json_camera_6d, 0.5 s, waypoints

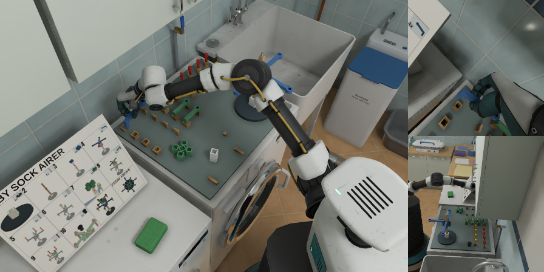R -263 -77 1219, -3 63 77, -92 -33 23, 9, tips 15 35 124, 24 60 125, 6 59 125, -10 41 57, -22 42 52. Base. Camera 1901, 0 -62 -79
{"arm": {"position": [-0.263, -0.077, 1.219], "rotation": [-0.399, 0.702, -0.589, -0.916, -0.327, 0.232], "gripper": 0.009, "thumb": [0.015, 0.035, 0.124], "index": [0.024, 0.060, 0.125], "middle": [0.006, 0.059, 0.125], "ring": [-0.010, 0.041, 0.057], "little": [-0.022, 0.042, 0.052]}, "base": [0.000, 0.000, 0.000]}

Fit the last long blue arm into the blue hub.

{"arm": {"position": [-0.276, -0.078, 1.173], "rotation": [-0.188, 0.753, -0.631, -0.979, -0.193, 0.061], "gripper": 0.000, "thumb": [0.015, 0.046, 0.121], "index": [0.023, 0.056, 0.124], "middle": [0.006, 0.054, 0.123], "ring": [-0.010, 0.043, 0.056], "little": [-0.021, 0.041, 0.052]}, "base": [0.000, 0.000, 0.000]}
